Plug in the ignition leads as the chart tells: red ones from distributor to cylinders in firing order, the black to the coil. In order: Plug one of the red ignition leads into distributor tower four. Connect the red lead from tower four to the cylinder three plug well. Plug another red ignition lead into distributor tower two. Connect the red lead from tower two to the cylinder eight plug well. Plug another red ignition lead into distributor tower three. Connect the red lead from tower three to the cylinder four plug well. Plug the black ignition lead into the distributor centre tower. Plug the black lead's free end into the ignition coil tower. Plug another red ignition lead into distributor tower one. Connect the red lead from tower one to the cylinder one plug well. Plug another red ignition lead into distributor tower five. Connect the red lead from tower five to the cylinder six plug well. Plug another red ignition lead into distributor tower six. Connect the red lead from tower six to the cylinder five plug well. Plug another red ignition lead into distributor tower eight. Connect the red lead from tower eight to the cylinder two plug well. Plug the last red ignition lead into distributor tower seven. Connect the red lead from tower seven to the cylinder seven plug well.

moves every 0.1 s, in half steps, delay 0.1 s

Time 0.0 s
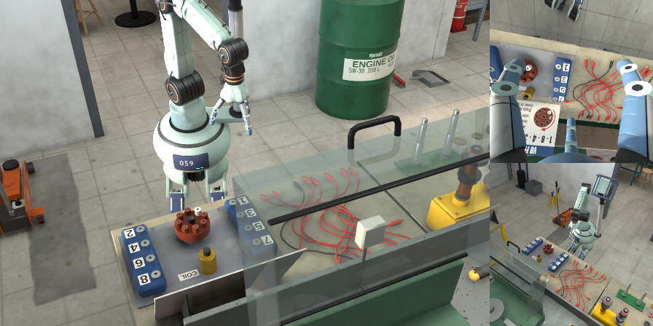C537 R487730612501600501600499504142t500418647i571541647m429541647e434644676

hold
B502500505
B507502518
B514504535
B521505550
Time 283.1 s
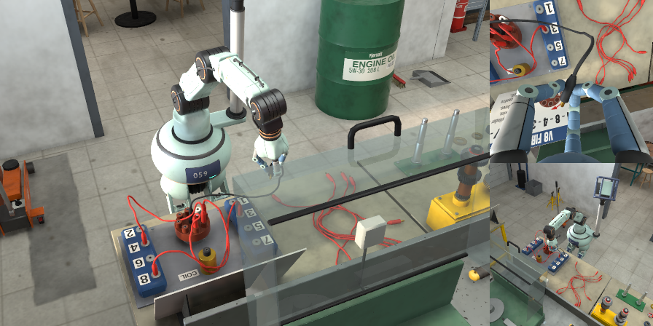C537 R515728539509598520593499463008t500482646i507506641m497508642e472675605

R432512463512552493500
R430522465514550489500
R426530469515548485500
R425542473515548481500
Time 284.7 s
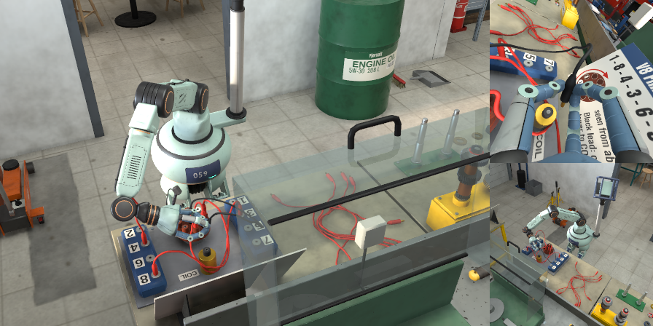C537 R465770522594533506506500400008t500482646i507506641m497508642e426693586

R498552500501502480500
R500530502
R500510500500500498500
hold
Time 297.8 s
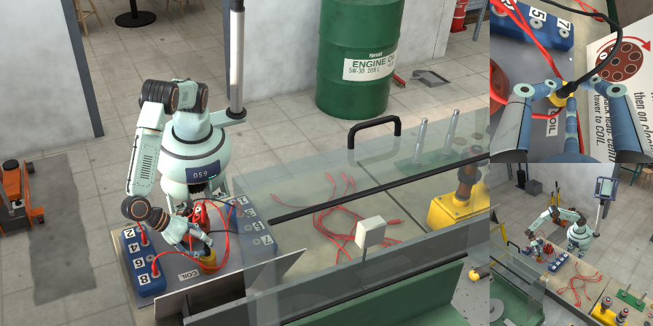C537 R463787523574567503505499400033t500476647i521512647m479512647e431690587

R506494500498500536500
R506496500498500538500
R506496500498500538500
R506498502498500536500
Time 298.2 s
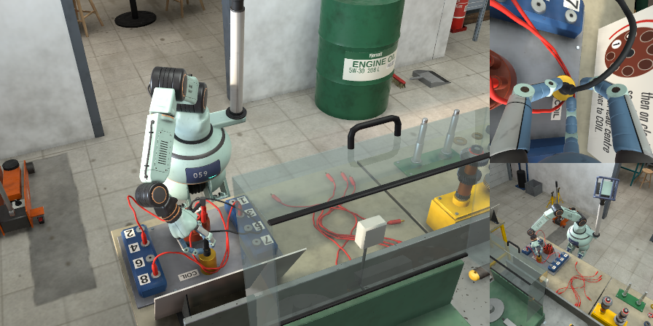C537 R463787523552585502504500400033t500476647i521512647m479512647e439682591

R506498502500500536500
R508496500500500536500
R508498500498500534500
R506498500497500532500
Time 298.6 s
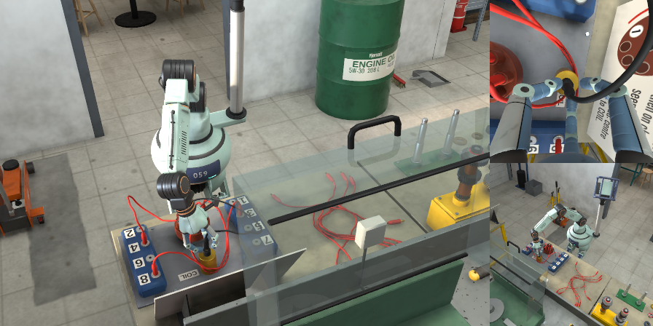C537 R464787523527596501504500400033t500476647i521512647m479512647e446678595

R506498500499500530500
R504500500499500524500
R502500500499500518500
R502500500499500512500
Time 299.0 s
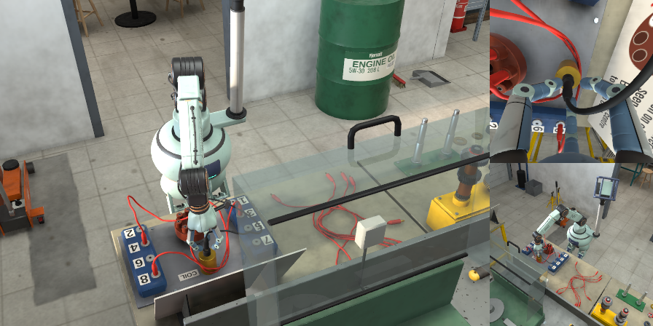C537 R465787523506600500505500400033t500476647i521512647m479512647e453677596

hold
R500500502500500502500
R500500502
hold
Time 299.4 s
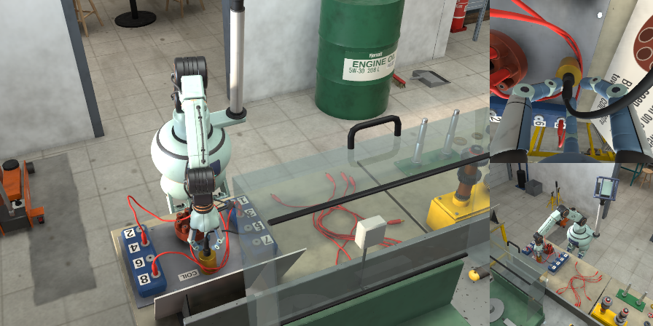C537 R465787523500600499504499400033t500476647i521512647m479512647e454677596

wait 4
R500502502
hold
R500500500
hold
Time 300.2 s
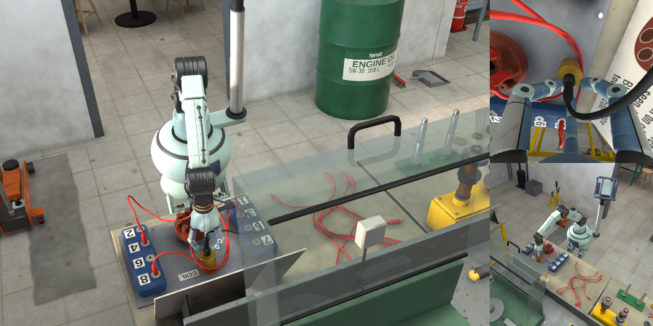C537 R465787524500600500504500400033t500476647i521512647m479512647e454677596

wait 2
R492500500t500506500i492495500m505497500
R488500499i491495500
R492500498i495497500m505497500
Rt500506500i496498500m506497500
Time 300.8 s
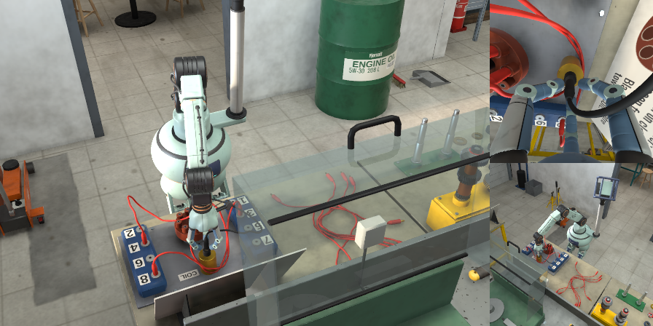C537 R463787524500600500504500400024t500480647i516509647m482511647e454677596

Rt500504499i496498498m505497498
R500500500t500513494i484491491m515491491
Rt500518490i477486485m521488486
Rt500514493i482489490m514492492
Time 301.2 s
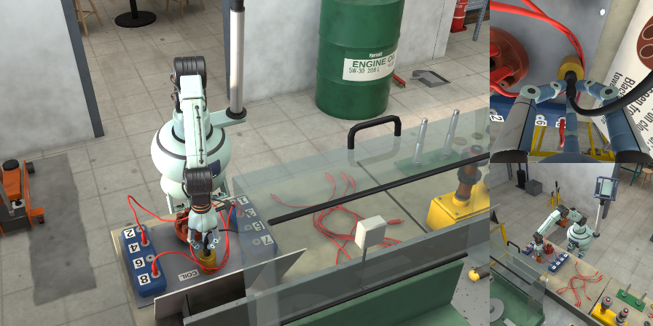C537 R463787524500600500504500400013t500484647i512508646m489506645e453677596

Rt500513494i484490491m511494494
Ri484489490
hold
hold
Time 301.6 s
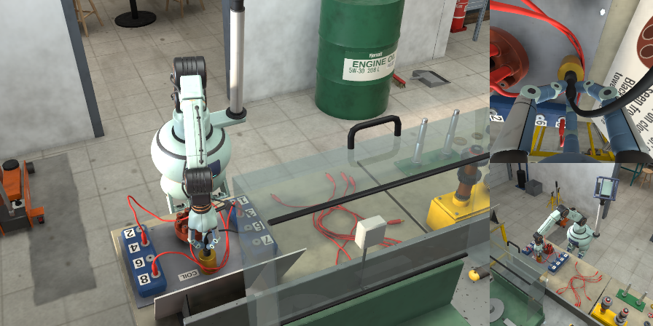C537 R463787524500600500504500400010t500484646i511508646m492505644e453677596

Rt500512494i485490491m510494494
hold
R500500500502500502500
R500502498504500502500
R500506498
R500510500
R500516500t500513494i484489490m511494493
